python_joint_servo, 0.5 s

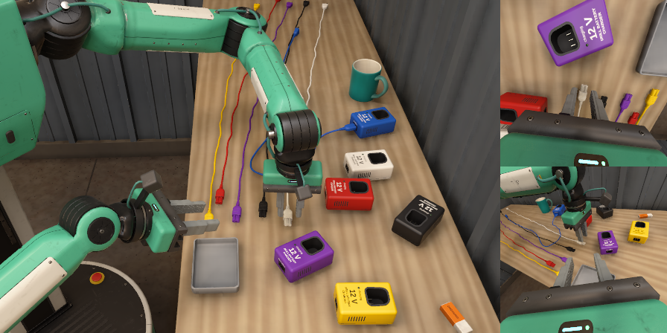R joints 61 12 -80 108 -138 42 24, 477 233 151, 23 86 -46, 97 -26 0, 40. L joints 47 67 -54 107 -107 91 -15, 523 421 50, 0 1 -100, -77 -64 0, 26. Torso joints 654. Camera 928 -132 795, -50 54 -68, 73 68 0
right.servo_j([1.059, 0.206, -1.397, 1.892, -2.417, 0.729, 0.424])
right.gripper.move(0.040)
left.servo_j([0.819, 1.166, -0.938, 1.861, -1.860, 1.581, -0.270])
left.gripper.move(0.026)
torso.move(0.654)

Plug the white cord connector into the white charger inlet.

right.servo_j([1.059, 0.206, -1.397, 1.891, -2.416, 0.728, 0.424])
left.servo_j([0.785, 1.161, -0.952, 1.848, -1.886, 1.537, -0.272])
